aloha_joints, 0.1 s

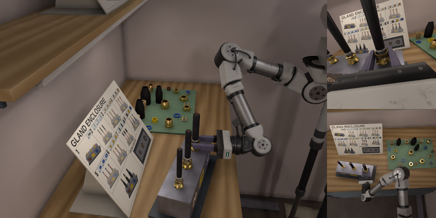R joints -2 111 -125 132 -165 114 134, 658 302 107, 99 12 0, 12 -99 0, 36. Torso joints 627. Base. Camera 563 1127 708, 22 -84 -49, -97 -24 -1
[-0.029, 1.942, -2.179, 2.298, -2.875, 1.990, 2.340, 0.33, 0.627, 0.000, 0.000, 0.000]

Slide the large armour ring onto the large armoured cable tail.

[-0.025, 1.948, -2.170, 2.302, -2.870, 1.987, 2.336, 0.00, 0.627, 0.000, 0.000, 0.000]
